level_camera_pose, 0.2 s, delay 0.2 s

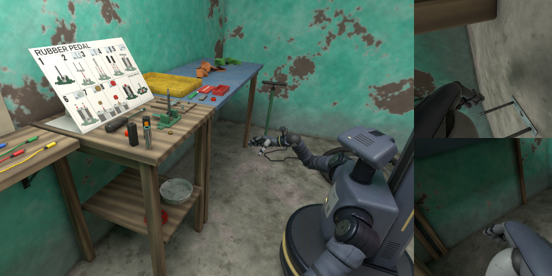R 296 701 1185, -79 57 -22, -32 -7 95, 96, tips 15 -12 123, 21 106 124, 4 106 125, -13 107 122, -28 104 102. L -94 1111 448, -27 48 -83, 95 0 -31, 84, tips 15 3 124, 21 -96 127, 4 -96 125, -12 -97 121, -28 -97 106. Base. Camera 1190, 1 48 88, 100 -3 0
R574675546421557478468493595096t500500500i500500500m500500500r500500500l500500500 L477778362473548417595500469084t500500500i500500500m500500500r500500500l500500500 B500500500

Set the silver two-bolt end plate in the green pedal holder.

L474782355471544415595500468084i500496498m500501500
